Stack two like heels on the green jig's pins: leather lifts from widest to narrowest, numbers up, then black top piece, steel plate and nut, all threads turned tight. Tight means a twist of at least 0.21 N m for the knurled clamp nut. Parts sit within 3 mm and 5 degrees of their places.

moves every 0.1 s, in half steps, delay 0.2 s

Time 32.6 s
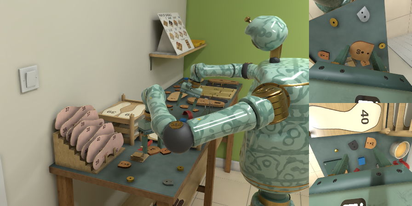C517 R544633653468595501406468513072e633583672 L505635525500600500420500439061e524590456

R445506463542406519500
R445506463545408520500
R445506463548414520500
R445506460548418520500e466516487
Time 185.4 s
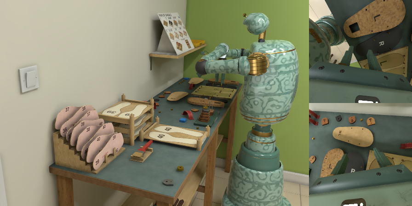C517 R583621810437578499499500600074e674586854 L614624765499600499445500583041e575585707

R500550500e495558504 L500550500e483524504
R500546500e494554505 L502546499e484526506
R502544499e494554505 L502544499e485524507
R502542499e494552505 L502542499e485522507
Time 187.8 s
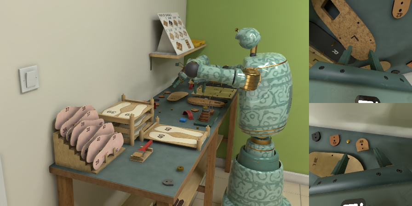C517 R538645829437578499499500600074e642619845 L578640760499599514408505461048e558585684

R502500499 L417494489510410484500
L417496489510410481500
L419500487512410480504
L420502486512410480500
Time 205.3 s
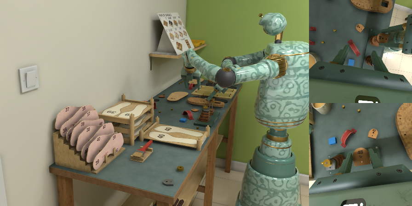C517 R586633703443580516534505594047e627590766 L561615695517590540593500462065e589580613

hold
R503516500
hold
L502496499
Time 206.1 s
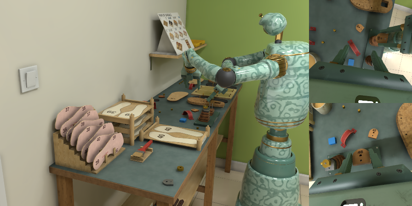C517 R586634703442580516534506594047e627591766 L561614695517590540593500462065e589580612

R502468499 L503448500
R500466500 L503458500
R496468501503500500500 L501476502
R494470502504500502500 L500490500
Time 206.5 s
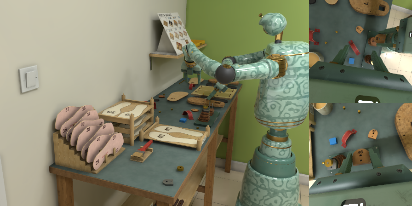C517 R587631703443580516534505594047e627588766 L561606695516590540593500462065e588575613

R490476503508500504500
R488482505511500504500
R491490505
hold
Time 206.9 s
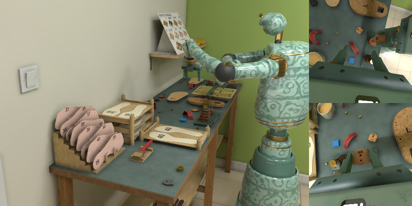C517 R585625704442579519534503594047e626583765 L561602695517590540593500462065e588574614

hold
hold
hold
B502505500
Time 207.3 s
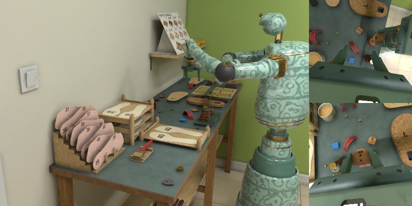C517 R584624704441578521534500594047e626582764 L561602695517590540593500462065e588574614

B507514500
B512524499
B516533499
R497500497 B519541498
B522547498
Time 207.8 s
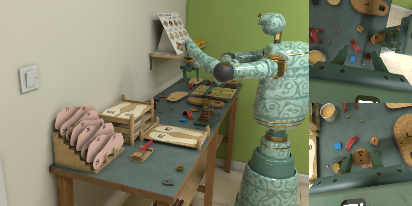C517 R580623701441578521534501594047e622582761 L557602691516590540593500462065e584574610

B524550498
B525552498
B525550498
B523547498
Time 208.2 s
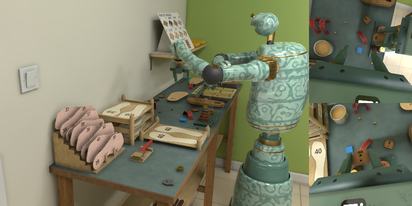C517 R565623687441578522535500594047e607582747 L542602678517590540592500462065e568574597

B520542499
B516535499
B512525499
B508515499
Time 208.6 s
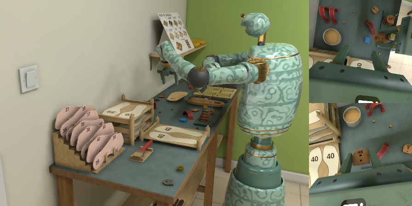C517 R548624673442578522535500594047e591582732 L525603663517590540592500461065e552574582

hold
hold
L504498502
hold
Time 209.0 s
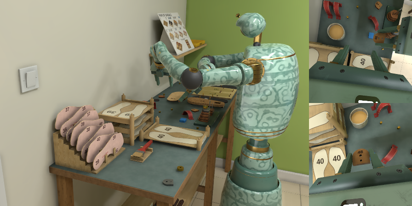C517 R542624667442578522536500593047e585582727 L519603658517590540592500461065e545574577

hold
hold
hold
R503504513500498500500 L503488500
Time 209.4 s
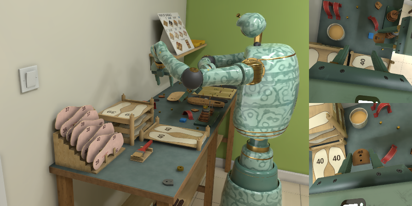C517 R543624668441578522536500593047e585582727 L519603659517590540592500461065e546574577

R503510531500494500500 L502474499
R505520559499488498500 L500454500
R506526581500482497500 L501442502
R508534600500478497500 L503440503
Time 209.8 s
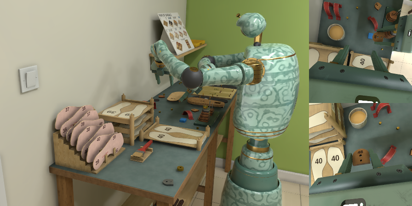C517 R543625671441578521534500594047e586583731 L519600658517590540592500461065e545573578

R509538610499476498500 L501448502
R507540614499476498500 L501470502
R507538614500476500500 L502488499
R509538613501474502500
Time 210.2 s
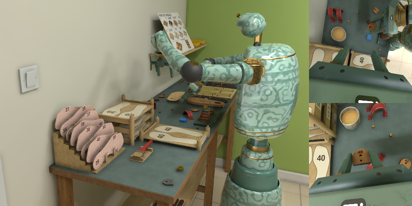C517 R544631690440579511519500598047e594591754 L519589659517590540592500461065e545566580

R509538613501474502500 L502500499
R507536611500476503500
R508534606500478503500
R508528587501480504500
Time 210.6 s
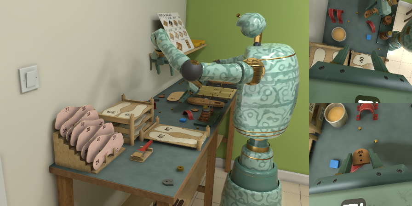C517 R546640713439579501501500600047e613597777 L519587659517590540592500461065e545566580

R506522566501484504500
R504512536
hold
R500498500
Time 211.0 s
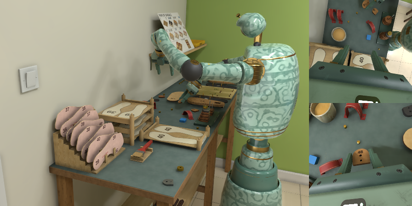C517 R547646732437578492487500599047e631596789 L520587659517590540592500461065e545566580

hold
R500500500
R502508499
R502516499
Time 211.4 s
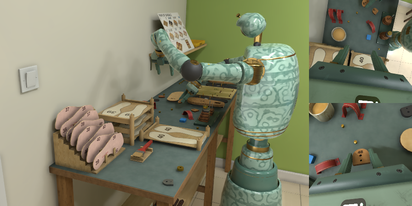C517 R547646734437577491486500599047e632596790 L519588659517590540592500461065e545566580

R502528499
R502536499499498498500
R500536500
R500530500500500500500
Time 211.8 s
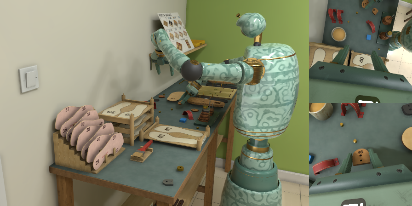C517 R547649734437578491486500599047e632598789 L519588659517590540592500461065e545566580

R502524499e497506497
R502518499e497504497
R500512500
R500516500500500497513
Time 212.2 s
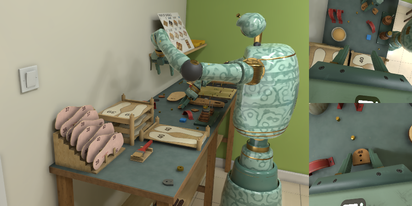C517 R547656733438578491486500599047e632601788 L520588659517590540592500461065e545566580

R500516500
hold
hold
hold
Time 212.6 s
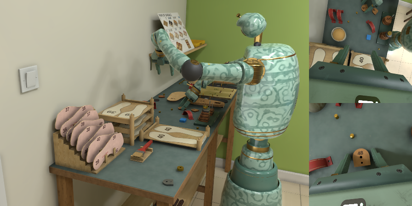C517 R547658734438578491486500599060e632602788 L520588659517590540592500461065e545566580

R500498500
R500496500
R500486500
R502476499500500497500
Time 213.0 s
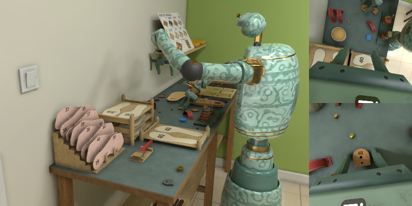C517 R547658734438578491486500599060e632602788 L520588659517590540592500461065e545566580

R500468500501500489500
R500466500503500479500
R502470499506498466500
R504474499506498458500
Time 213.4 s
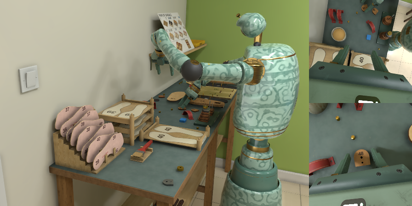C517 R547654734441580491486500599060e631599788 L520587659517590540592500461065e545566580

R504474499505500454500
R504474499507500452500
R504476499507500452500
R504476499505500456497
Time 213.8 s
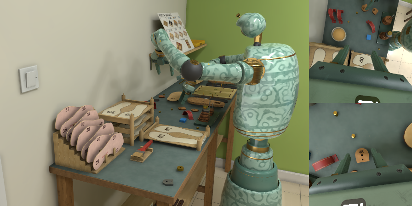C517 R547649734464593495485500599060e620589785 L519588659517590540592500461065e545566580

R504478499504500465497
R504482499504500473500
R502490499503500485500
hold
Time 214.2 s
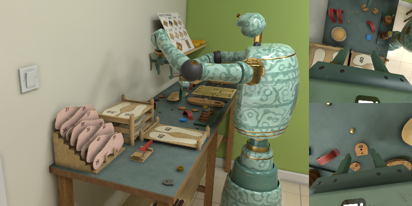C517 R548644734494600499485500599057e609581778 L519588659517590540592500461065e545566580

hold
hold
hold
hold
R503508500
